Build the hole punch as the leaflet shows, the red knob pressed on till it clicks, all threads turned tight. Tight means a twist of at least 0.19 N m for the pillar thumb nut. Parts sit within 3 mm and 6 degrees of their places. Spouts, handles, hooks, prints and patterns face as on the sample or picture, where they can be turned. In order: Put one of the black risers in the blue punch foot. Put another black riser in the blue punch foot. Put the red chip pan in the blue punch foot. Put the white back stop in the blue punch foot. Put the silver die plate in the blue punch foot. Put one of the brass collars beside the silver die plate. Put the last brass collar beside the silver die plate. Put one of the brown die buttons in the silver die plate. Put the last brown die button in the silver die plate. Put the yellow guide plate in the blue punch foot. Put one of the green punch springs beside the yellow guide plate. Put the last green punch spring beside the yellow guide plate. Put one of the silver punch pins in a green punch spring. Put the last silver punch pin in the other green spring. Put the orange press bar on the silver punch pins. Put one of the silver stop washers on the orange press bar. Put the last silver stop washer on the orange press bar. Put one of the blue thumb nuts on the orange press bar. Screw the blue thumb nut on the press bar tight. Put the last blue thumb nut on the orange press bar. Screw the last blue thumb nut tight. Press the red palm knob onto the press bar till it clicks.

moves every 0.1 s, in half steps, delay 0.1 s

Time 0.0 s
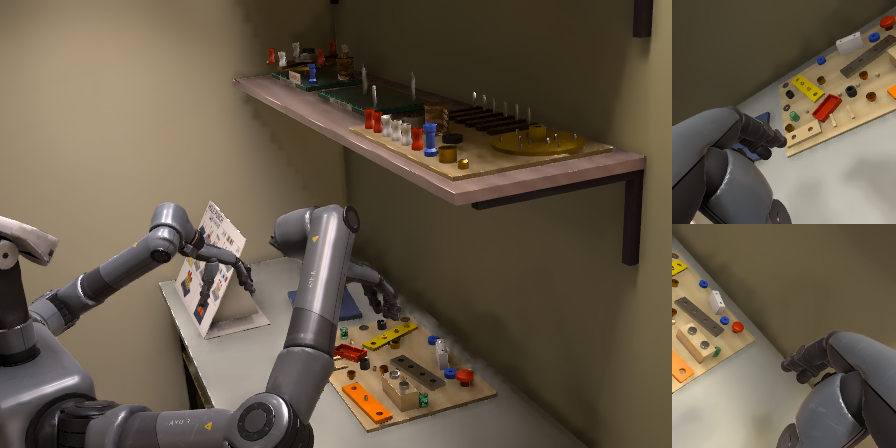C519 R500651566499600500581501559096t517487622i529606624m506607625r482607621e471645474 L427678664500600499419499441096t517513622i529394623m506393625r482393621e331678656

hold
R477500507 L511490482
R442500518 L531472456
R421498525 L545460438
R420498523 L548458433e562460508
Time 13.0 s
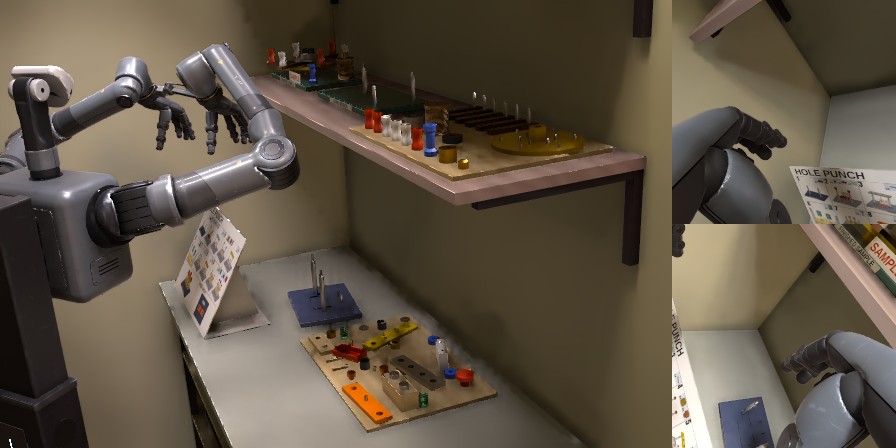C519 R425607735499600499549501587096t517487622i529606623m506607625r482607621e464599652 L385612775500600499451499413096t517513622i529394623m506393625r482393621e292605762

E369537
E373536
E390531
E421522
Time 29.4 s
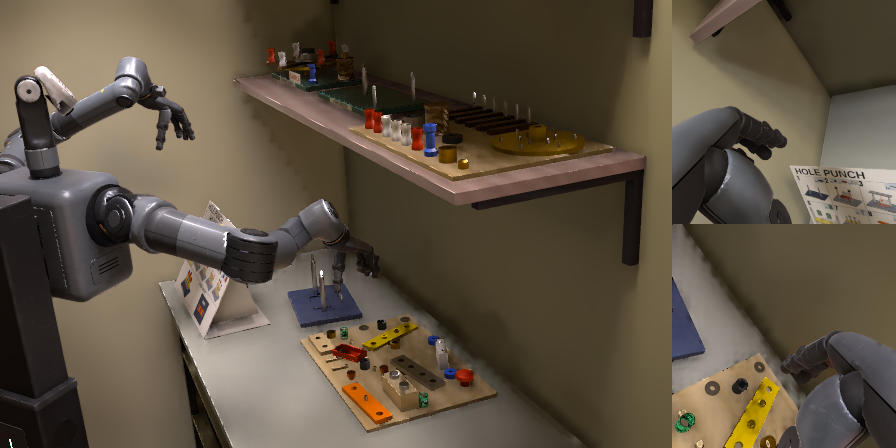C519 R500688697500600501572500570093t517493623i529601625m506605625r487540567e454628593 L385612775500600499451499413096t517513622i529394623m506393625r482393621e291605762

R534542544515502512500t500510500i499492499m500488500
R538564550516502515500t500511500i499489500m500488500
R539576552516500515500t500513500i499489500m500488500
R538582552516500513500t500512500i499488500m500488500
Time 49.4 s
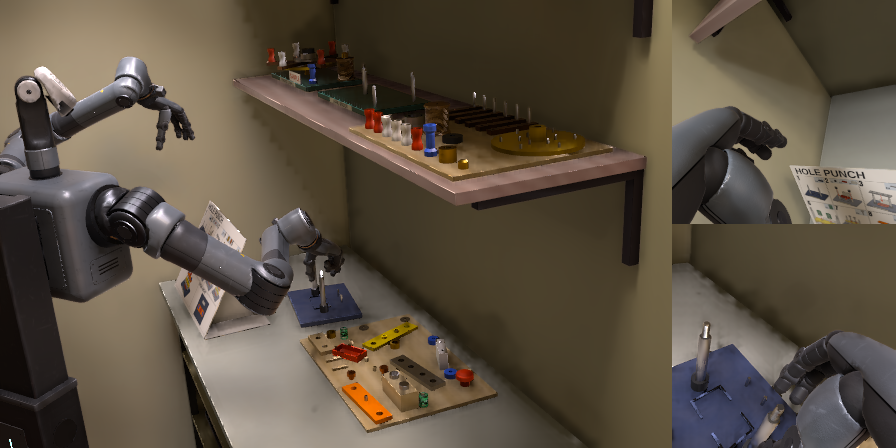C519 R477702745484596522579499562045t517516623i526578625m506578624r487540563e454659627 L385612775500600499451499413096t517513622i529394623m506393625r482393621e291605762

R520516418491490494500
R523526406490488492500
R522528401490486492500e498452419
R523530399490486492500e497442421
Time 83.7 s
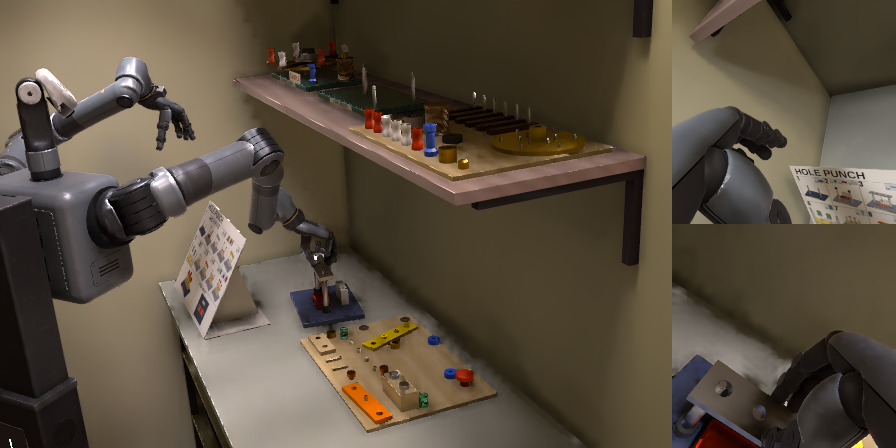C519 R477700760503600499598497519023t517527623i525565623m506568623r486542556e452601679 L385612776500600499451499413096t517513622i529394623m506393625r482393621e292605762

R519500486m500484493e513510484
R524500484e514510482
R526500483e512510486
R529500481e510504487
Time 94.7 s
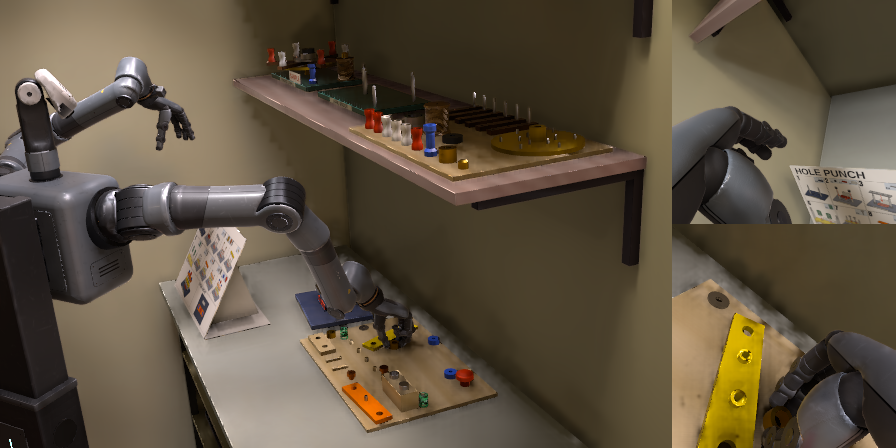C519 R521729692499600501594501535017t517528624i525561625m506562625r487540566e467616629 L385612775500600499451499413096t517513622i529394623m506393625r482393621e292605762

Rt501510497i500497498m500497498r500500497
Rt501512497i500496498m500496498
R499496502i499494498m500494498r500500497
R497484503r500500497
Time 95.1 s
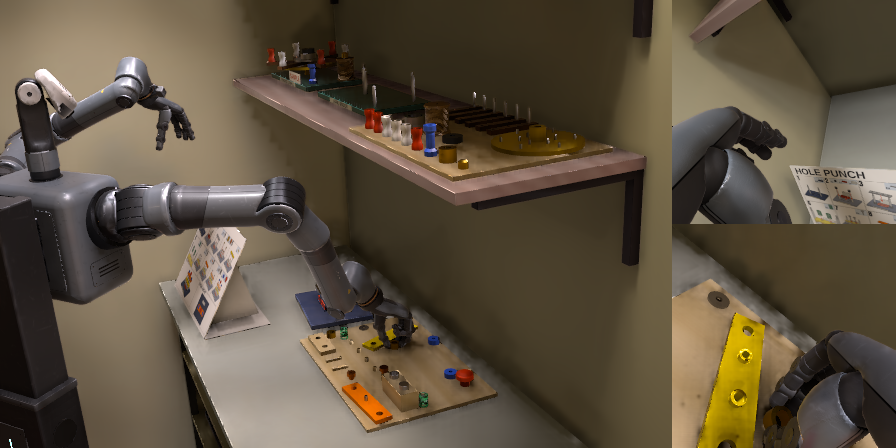C519 R521729692499600500594501535015t517530623i525561625m506563625r487540564e467616629 L385612775500600499451499413096t517513622i529394623m506393625r482393621e292605762

R491468512500498500500
R484456524r500500497
R476448540500496500500
R464444563500492500500r500501497
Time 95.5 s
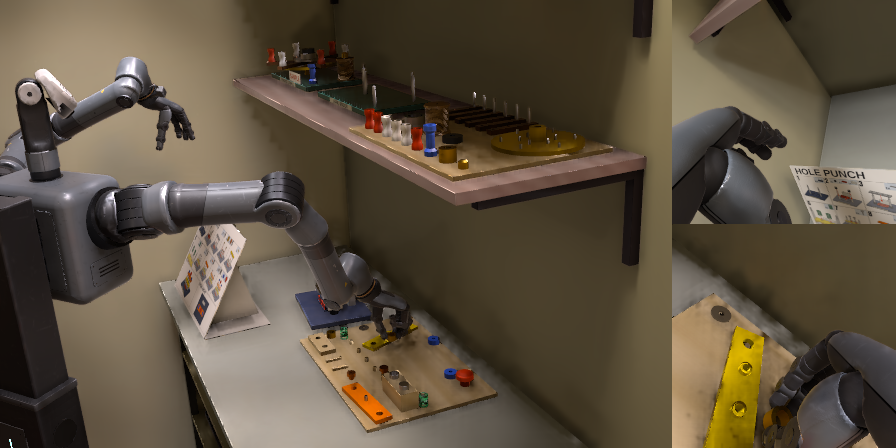C519 R519723695499600501593501536015t517529623i525560625m506562625r487540561e467612628 L385612775500600499451499413096t517513622i529394623m506393625r482393621e292605762

R456446577500490500500e499474523
R452452582500490500500e500478532
R451454584498490499500r500501498e500480539
R449454585498490499500
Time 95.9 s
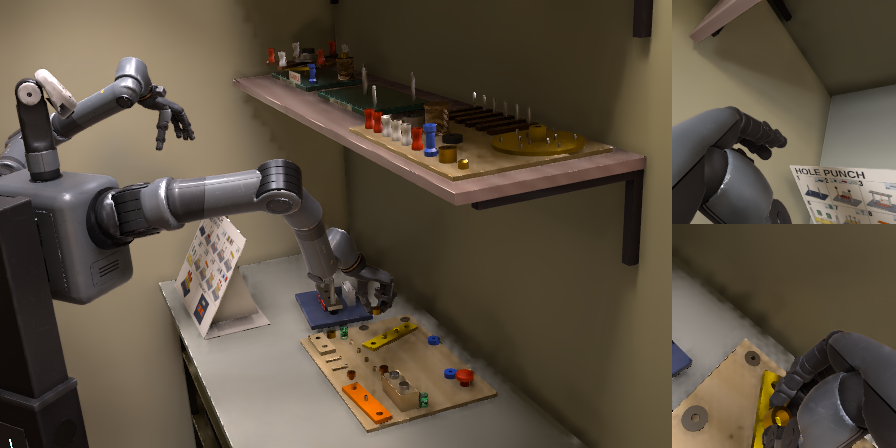C519 R511711711499600501591500542015t517529623i525560625m506562625r487541558e467606632 L385612775500600499451499413096t517513622i529394623m506393625r482393621e292605762

R451454584500490500500
R452456582500490500500
R451456586500490500500
R448460587500490500500
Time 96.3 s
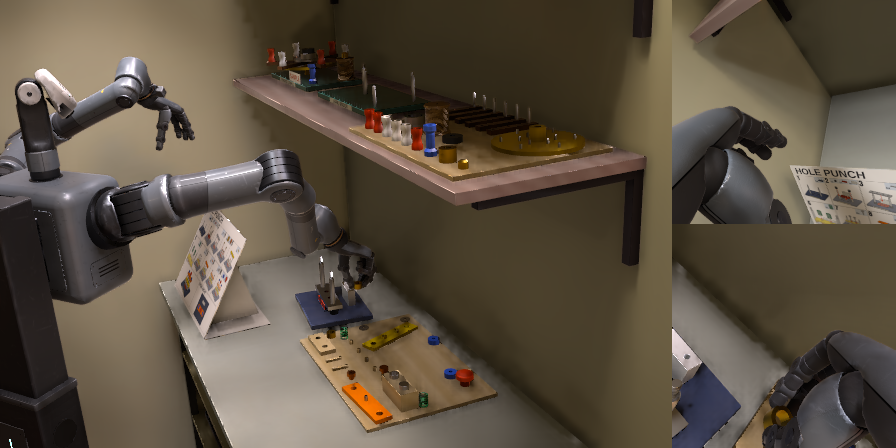C519 R500701729500600500587500549015t517529623i525560625m506562625r487542556e466603641 L385612775500600499451499413096t517513622i529394623m506393625r482393621e292605762

R451462586500490500500e490488558
R450466588500490500500e486488563
R447472589502490501500e482492568
R447480591502488501500
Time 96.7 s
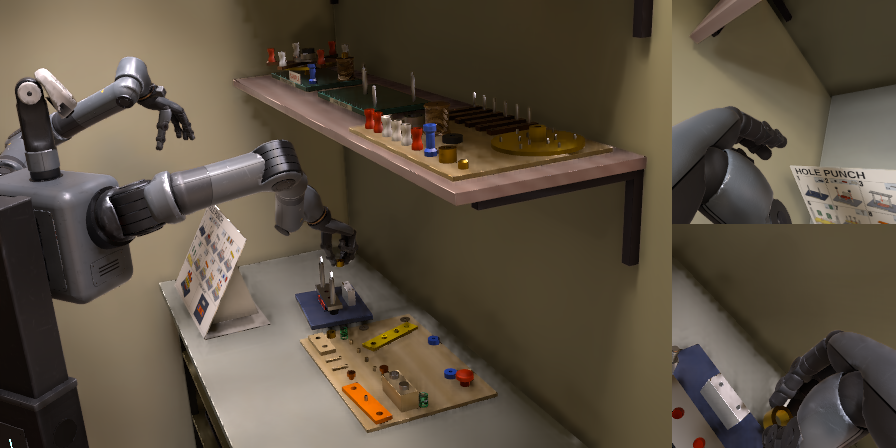C519 R489693749500600500583501556015t517529623i525560625m506562625r487542556e464601654 L385612775500600500451499413096t517513622i529394623m506393625r482393621e292605762

R451488584500490500500
R456502573500492500500
R468514554500494500500
R484522530500496500500
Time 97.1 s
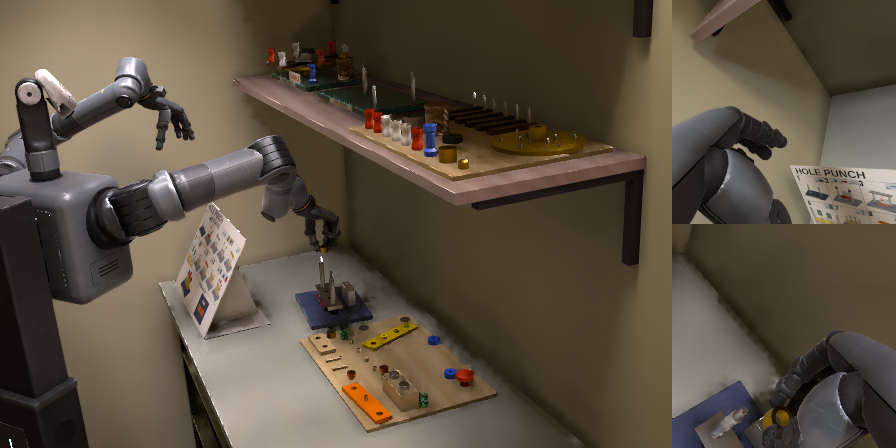C519 R478691767499600500579501562015t517529623i525560625m506562625r487542556e459603669 L385612775500600499451499413096t517513622i529394623m506393625r482393621e292605762

R496518511
hold
hold
hold
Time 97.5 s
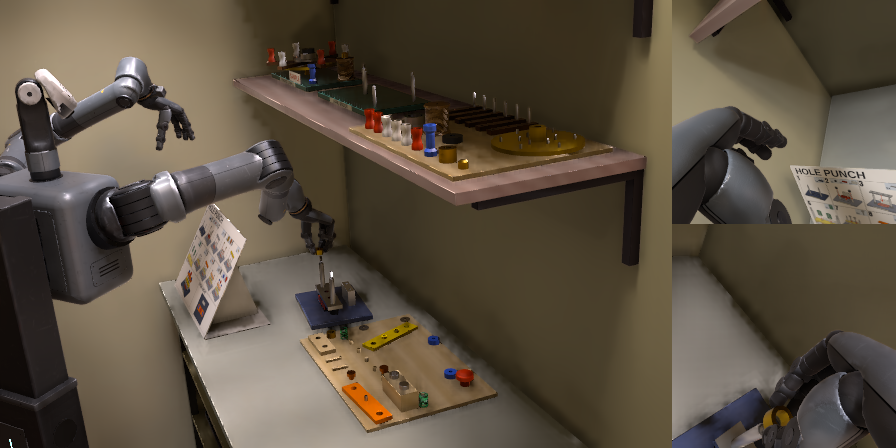C519 R475694771499600500577501563015t517529623i525560625m506562625r487542556e457606673 L385612775500600499451499413096t517513622i529394623m506393625r482393621e292605762

R498500499
R500504500501500498500
R503512499500500496500t502511498r500501500
R504520500
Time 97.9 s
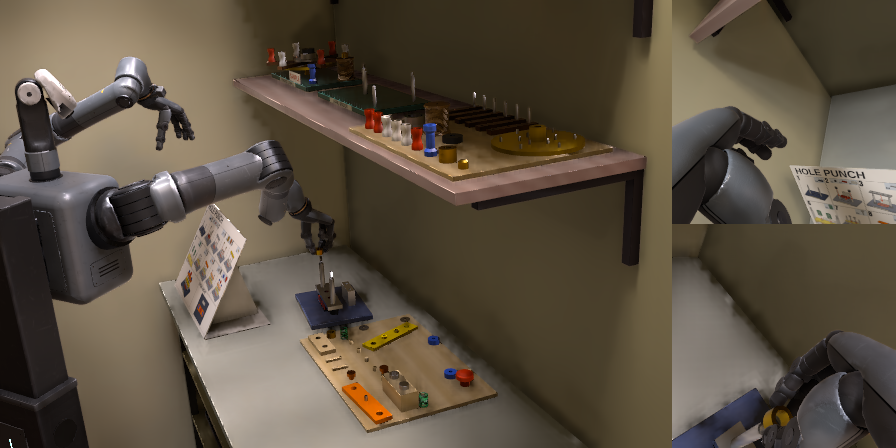C519 R475694771500600500577500563015t517529623i525560625m506562625r487542556e457606673 L385612775500600499451499413096t517513622i529394623m506393625r482393621e292605762

R502528501498500499500
R500528500
R500520500e495504507
R500514500
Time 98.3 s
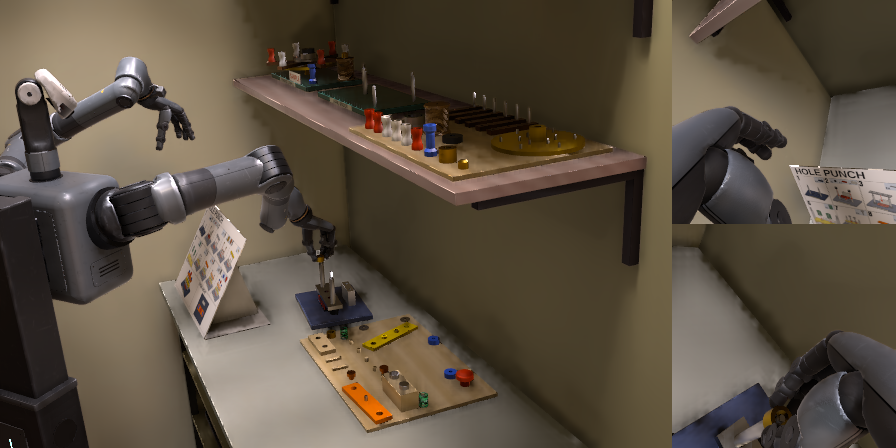C519 R476699771501600499577500563015t518530624i525560625m506562625r486543556e457610674 L385612775500600499451499413096t517513622i529394623m506393625r482393621e292605762

R498514499
R499526497
R500540500
R500552500
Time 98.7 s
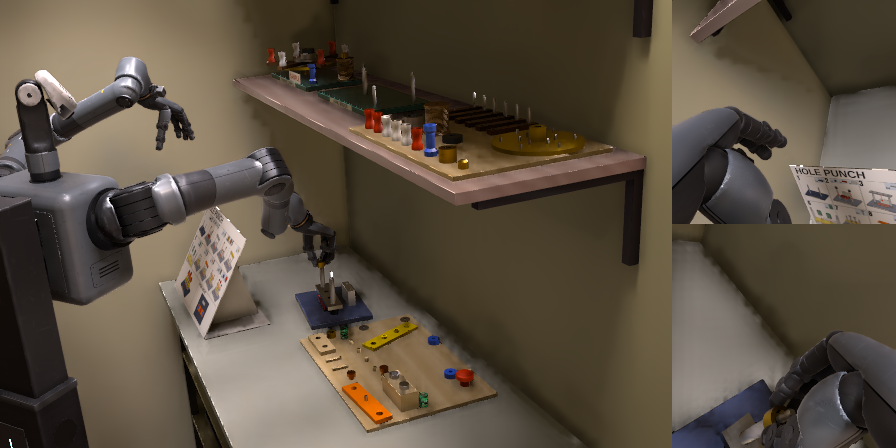C519 R476703771501600499577500563015t518530624i525561625m506562625r486543556e456611676 L385612775500600499451499413096t517513622i529394623m506393625r482393621e292606762

R500560500
R500552500
R498536499
R498520499
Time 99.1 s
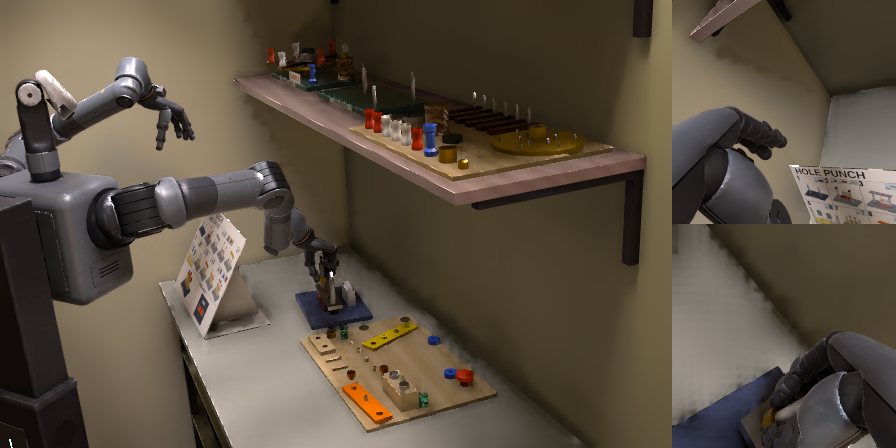C519 R476716771501600499577500563015t518530624i525561625m506562625r486543556e455620678 L385612775500600499451499413096t517513622i529394623m506393625r482393621e292606762

hold
hold
hold
R500500500t500508498i500496499m500496498
Rt500503499i500499499m500499499
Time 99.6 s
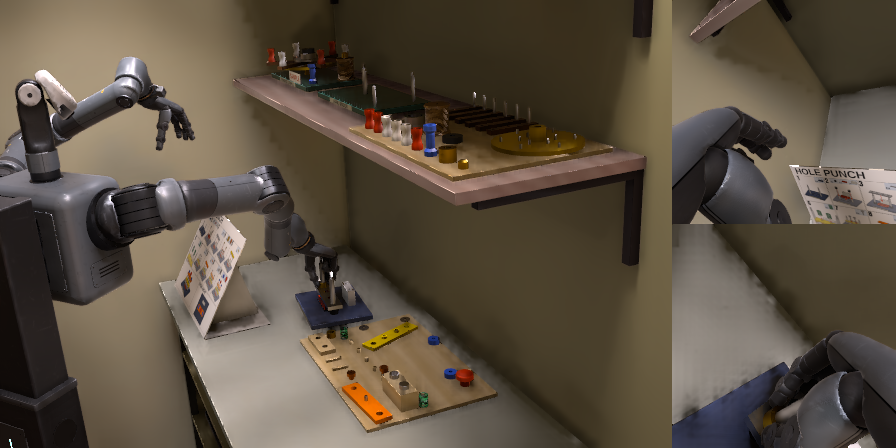C519 R476719771501600499577500563015t518530624i525561625m506562625r486543556e454622678 L385612775500600499451499413096t517513622i529394623m506393625r482393621e292606762

Rt500499500i500501500m500501500
Rt500499500i500501500m500501500
R500486500t500498500i500502500m500502500e500484500
R500468500t500498500i500502500m500502500e503472497
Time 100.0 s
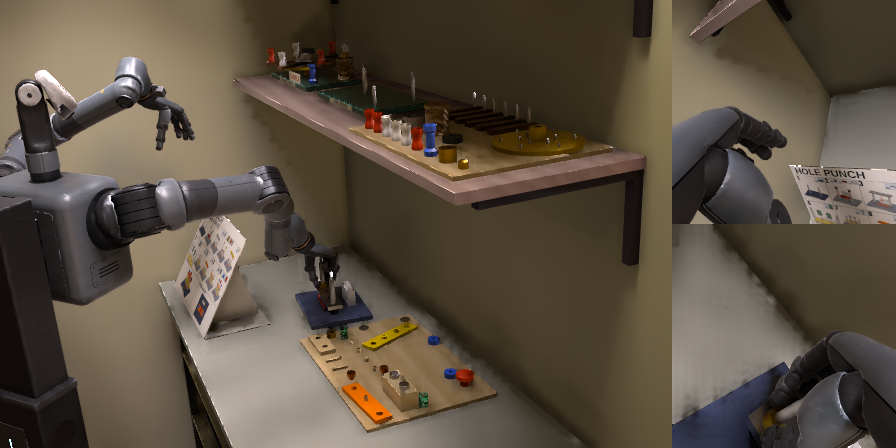C519 R476719771501600499577500563018t518528624i525562625m506564625r486543556e454622678 L385612775500600499451499413096t517513622i529394623m506393625r482393621e292606762

R500442500t500494500i501507500m500505500r500499502e510460491
R499424497t500496500i501507500m500506500r500499505e511450483
R499412497m500504500r500499505e513448479
R501418492500496500500r500499505e512448475
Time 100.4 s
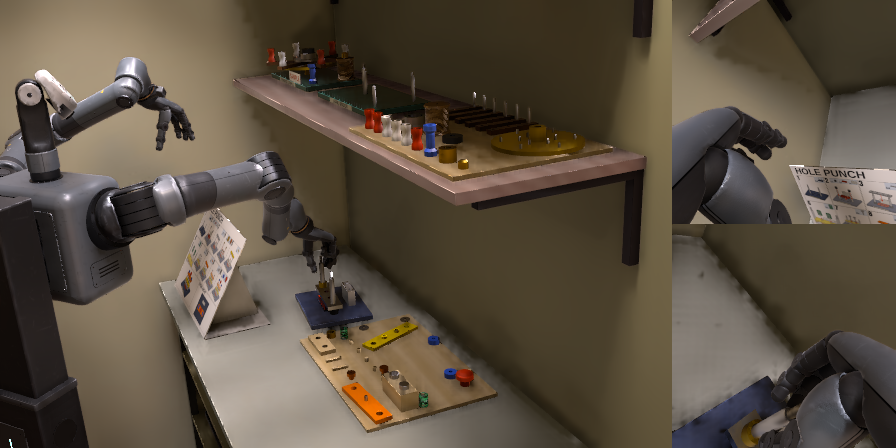C519 R476705771501600499577500563029t517523624i526569625m506569625r487542560e456613676 L385612775500600499451499413096t517513622i529394623m506393625r482393621e292606762

R505434472500486500500r500499505
R505456444500474500500r500499504
R509476418499462502500t499500500r500499503
R512490399499452502500
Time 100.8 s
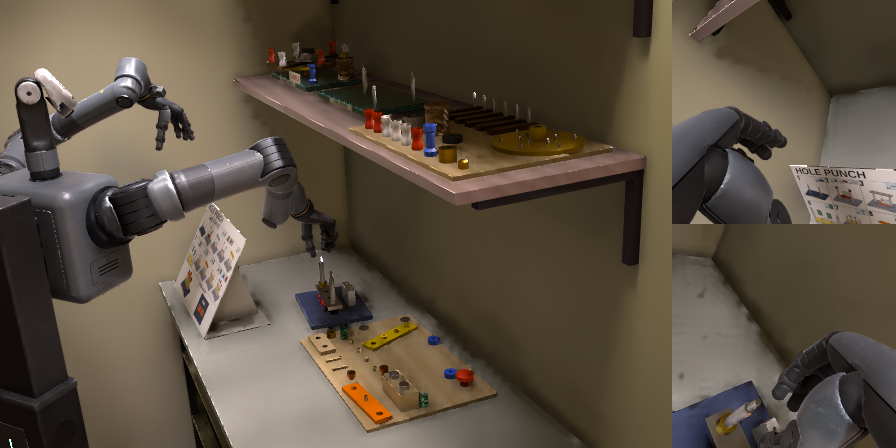C519 R477692763501600500568499574030t517523624i526570625m506570625r487541565e460603665 L385612776500600499451499413096t517513622i529394623m506393625r482393621e292605762

R511500392499448502500
R509508390499448502500r500500501e508478398
R508512400499452502500e501482412
R505518412499458502500e498496424
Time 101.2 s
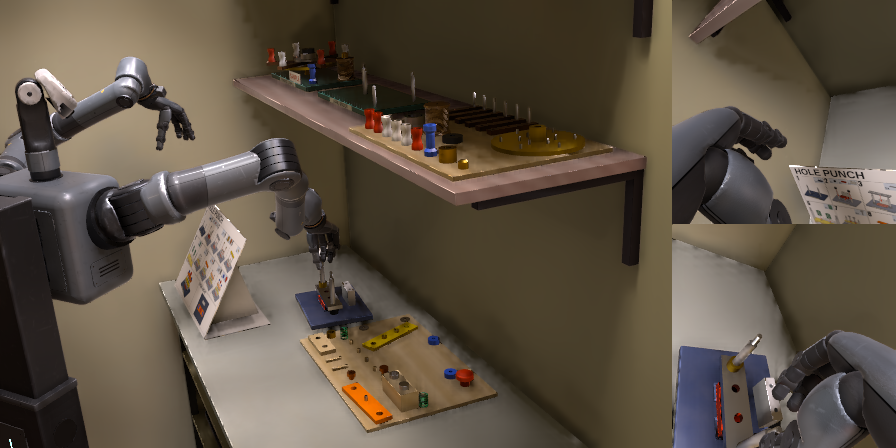C519 R479692739501600500535500594030t516523624i526570625m506570625r487540567e465598641 L385612775500600499451499413096t517513622i529394623m506393625r482393621e292605762

R506536425499464502500e499508448
R507554438499470502500e501514470
R507556449499476502500e502512490
R504552458497480501500e502508501
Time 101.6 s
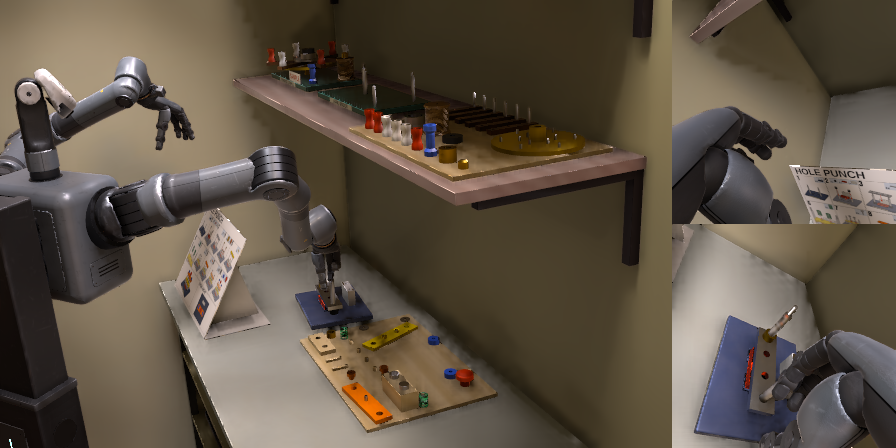C519 R480701723499600500510500599030t516523624i526570625m506570625r487540567e465599629 L385612775500600499451499413096t517513622i529394623m506393625r482393621e292605762

R502548462498482499500e502502512
R504552463500482500500e503510510
R505562461500482500500e506534500
R503562467498484499500
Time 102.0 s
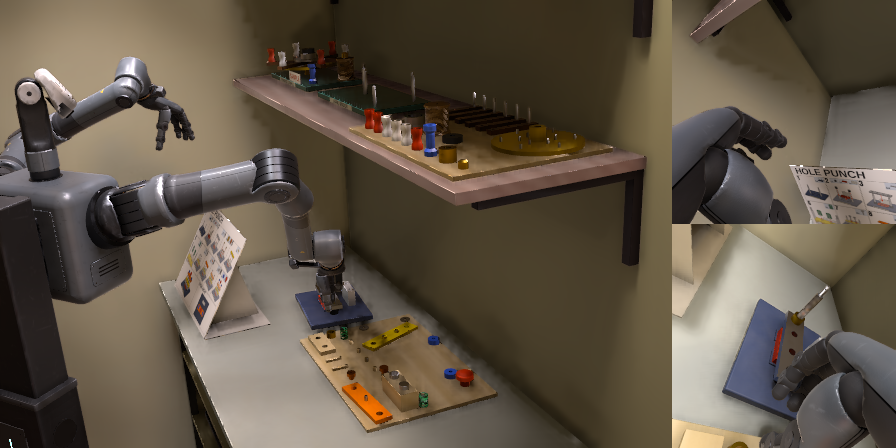C519 R481713715499600500496500600030t516523624i526570625m506570625r487540567e466601630 L385612775500600499451499413096t517513622i529394623m506393625r482393621e292605762

R503546482
R501528492500496500500
R499512497
R498502499
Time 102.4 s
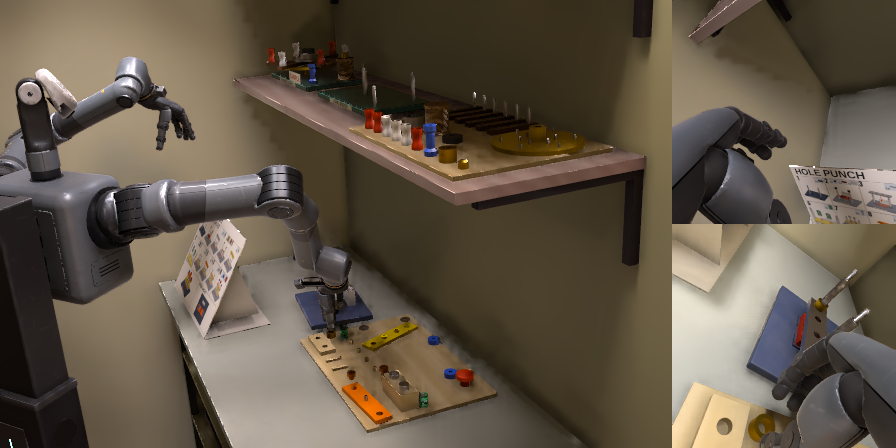C519 R482722711499600500490500600030t516523624i526570625m506570625r487540567e467609629 L385612775500600499451499413096t517513622i529394623m506393625r482393621e292605762

hold
hold
R500498500500498500500
R500494500500494500500
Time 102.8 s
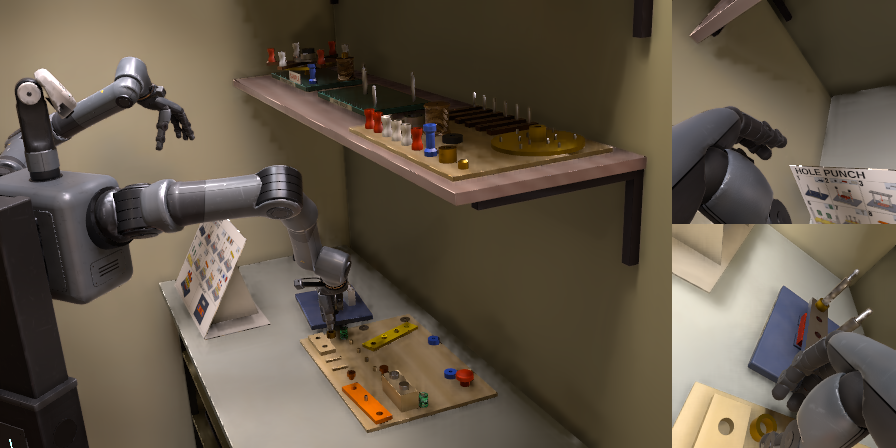C519 R481722711499600500490500600030t516523624i526570625m506570625r487540567e467609629 L385612775500600499451499413096t517513622i529394623m506393625r482393621e292605762

R500498500500494500500
R498504499500496500500
hold
R500502500
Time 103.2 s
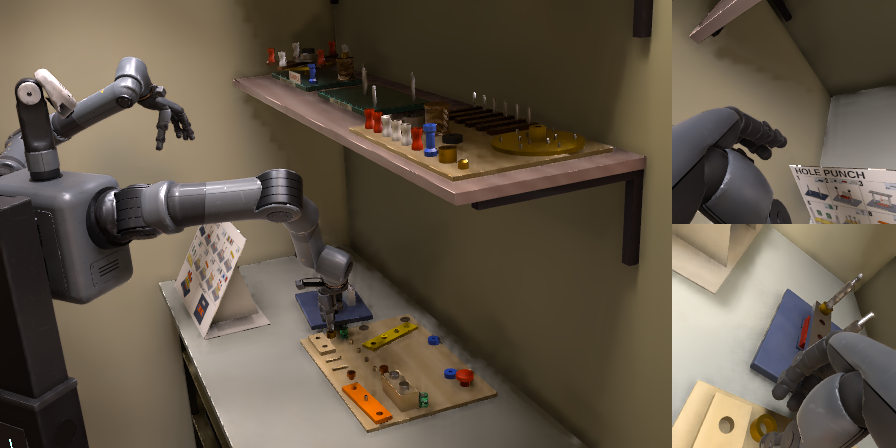C519 R481722711499600500486500599030t516523624i526570625m506570625r487540567e467610628 L385612775500600499451499413096t517513622i529394623m506393625r482393621e292605762

hold
hold
R500506500
R500516500499498502500
R502526501
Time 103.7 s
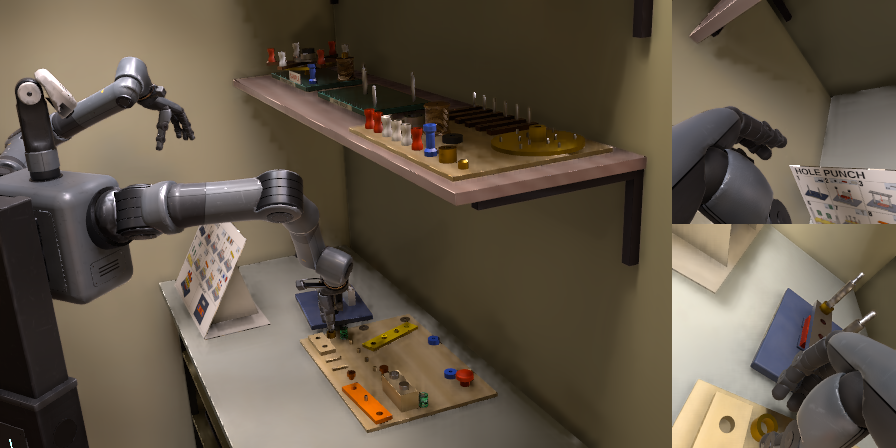C519 R481722711499600500486500599030t516523624i526570625m506570625r487540567e467611628 L385612775500600499451499413096t517513622i529394623m506393625r482393621e292605762

R501530498
R501524498
R500516500
hold
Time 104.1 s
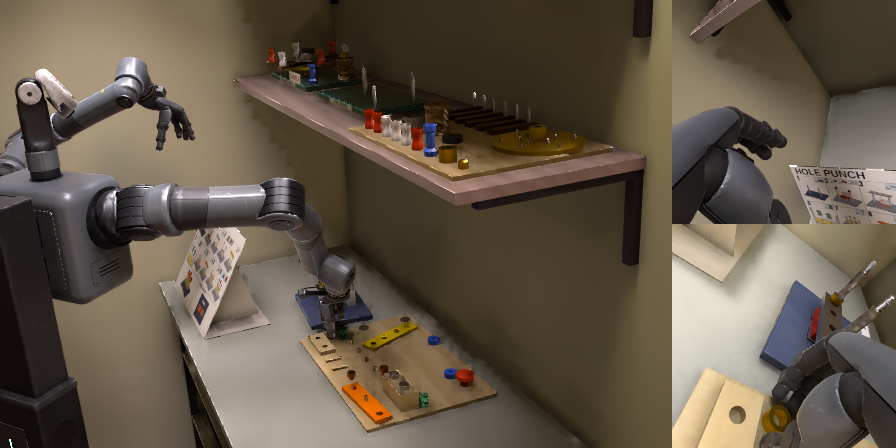C519 R481728711498600499486500599030t516523624i526570625m506570625r487540567e467616630 L385612775500600499451499413096t517513622i529394623m506393625r482393621e292605762

hold
R500500500
hold
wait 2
Rt500507500i500495500m500495500
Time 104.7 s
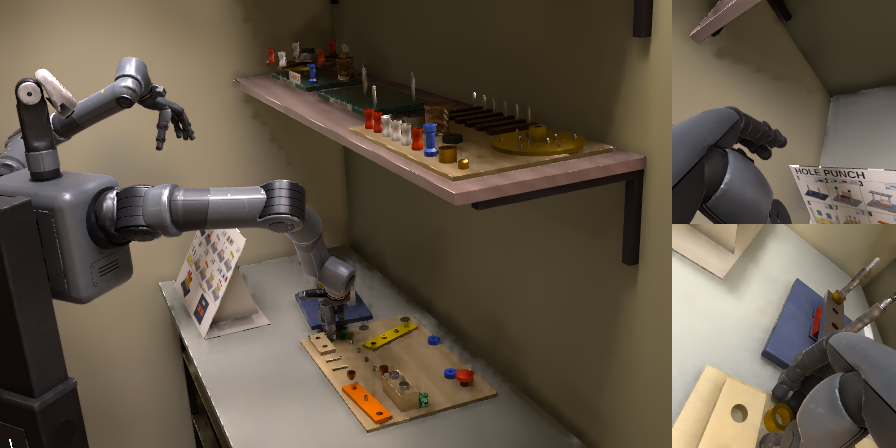C519 R481729711498600499486500599030t516523624i526570625m506570625r487540567e467617630 L385612775500600499451499413096t517513622i529394623m506393625r482393621e292605762

hold
Ri500495500m500495500
Rt500506500i499495500m500494500
Rt500506500i500495500
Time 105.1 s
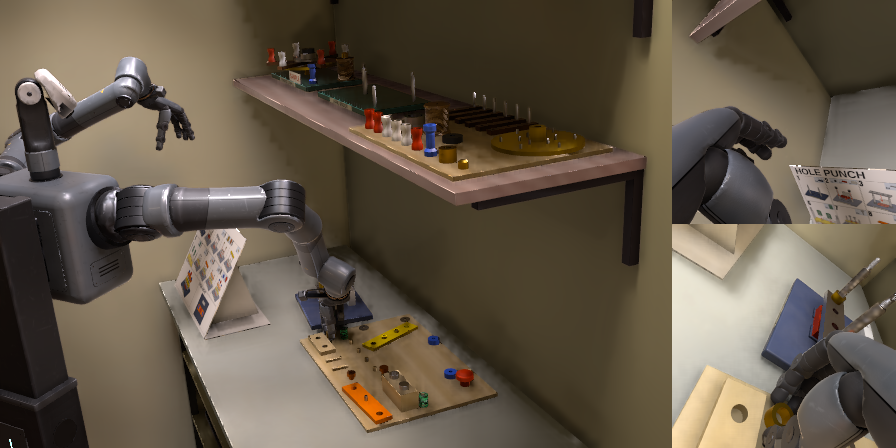C519 R481729711498600499486500599019t517529624i525565625m506565625r487540567e467617630 L385612775500600499451499413096t517513622i529394623m506393625r482393621e292605762

Rt500501500i500497500m500499500
R500500500498500499500t501505498i500498499m500498498r500500499
Rt501510497i500497499m500496498r500500497
Rt502513496i500496498m500495498
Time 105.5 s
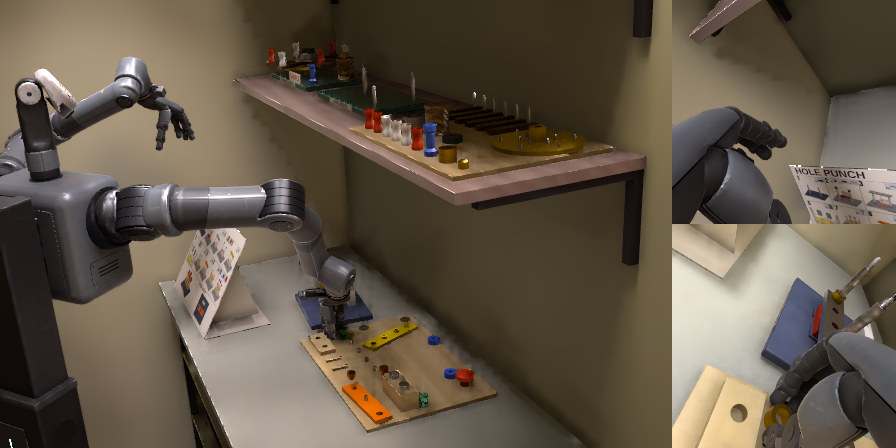C519 R481729711498600499486501599017t517530624i525563625m506563625r487540566e467616631 L385612775500600499451499413096t517513622i529394623m506393625r482393621e292605762

Ri500495498m500495498r500500497
R498494499t501511497i500494498m500494498r500500497
R497486501502500501500r500500497
R500472504r500500497
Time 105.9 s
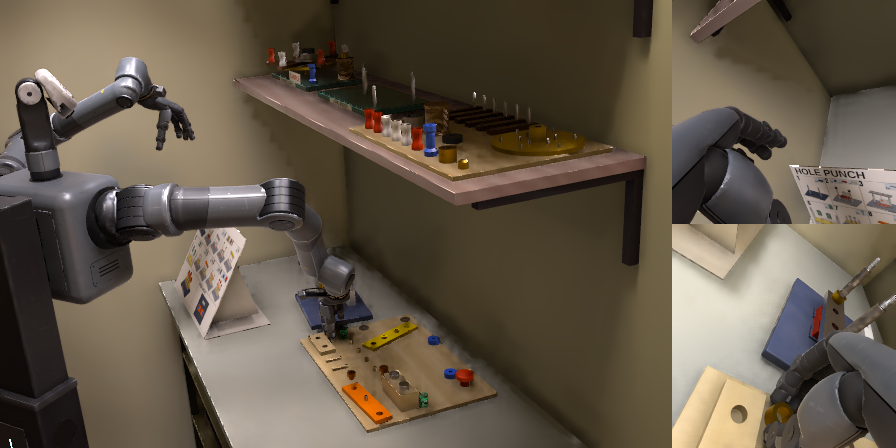C519 R481728711498600499485501599015t517532624i525564624m506563625r487540562e467616631 L385612775500600499451499413096t517513622i529394623m506393625r482393621e292605762

R501458509502502501500
R501440520500504500500r500500497e497458501
R500426532500508500500
R499420545500510500500
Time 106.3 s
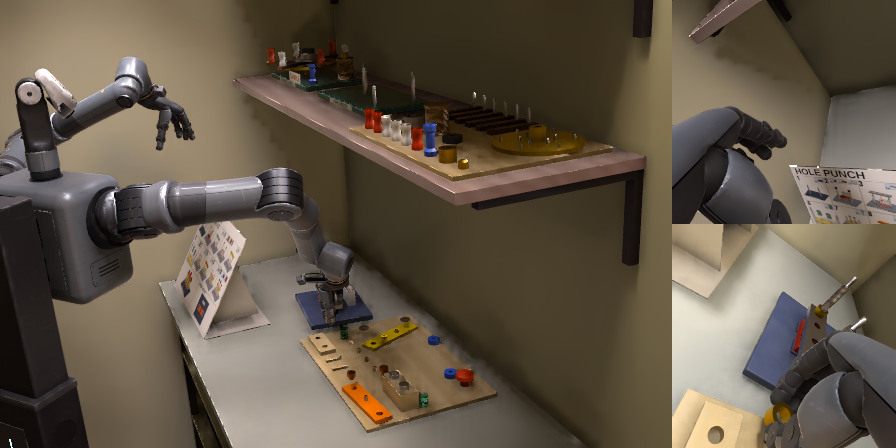C519 R482717715498600500488500599015t517532624i525564624m506563625r487540559e467610629 L385612775500600500451499413096t517513622i529394623m506393625r482393621e292605762

R502420550500512500500r500501498
R502420555500514500500
R504424555500514500500e495470517
R503434557500514500500t500511497r500502499e496474526
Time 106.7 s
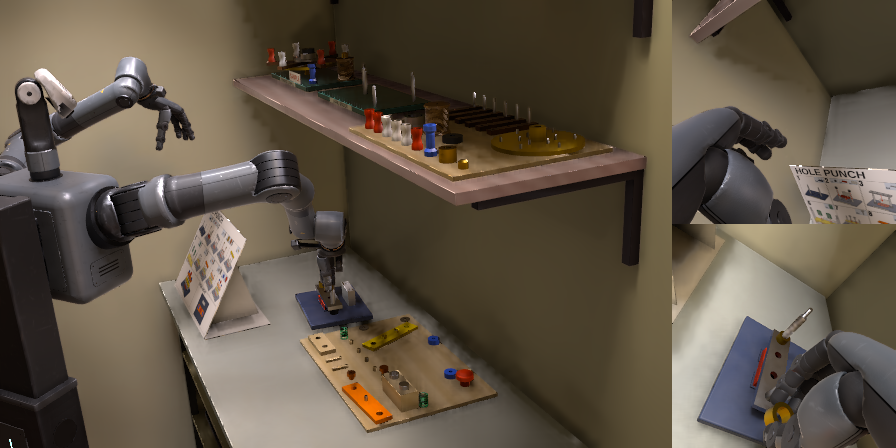C519 R482700726498600500498500600015t517532624i525564624m506563625r487541557e466601631 L385612775500600499451499413096t517513622i529394623m506393625r482393621e292605762

R503448562500514500500e497480535
R503470557500514500500e499492540
R503496546500510500500
R503512529500506500500
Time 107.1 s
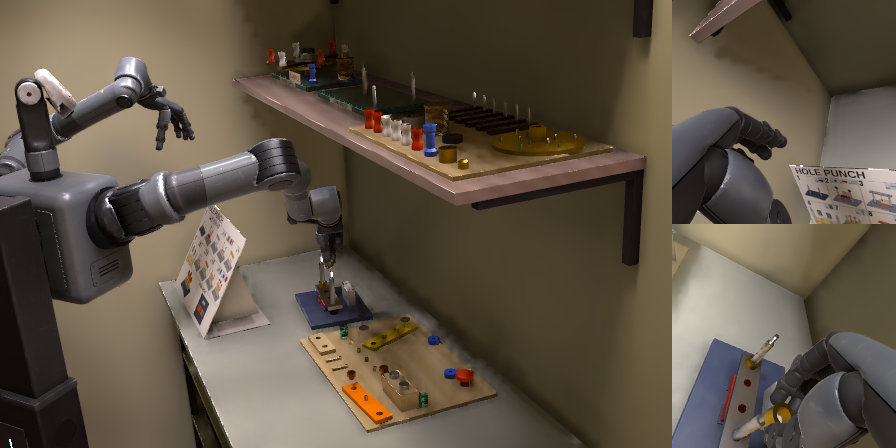C519 R483691739498600499508501600015t516532624i525563624m506563625r486543556e465597638 L385612775500600499451499413096t517513622i529394623m506393625r482393621e292605762

R501520513
R501520503
hold
hold
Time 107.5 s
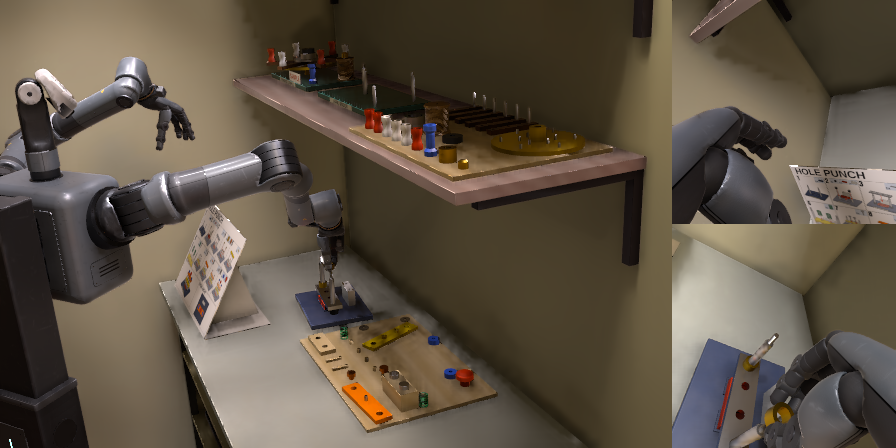C519 R483695742498600499510501600015t516532624i525563624m506563625r486543556e465599643 L385612775500600499451499413096t517513622i529394623m506393625r482393621e292605762

hold
hold
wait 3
R502498501
hold
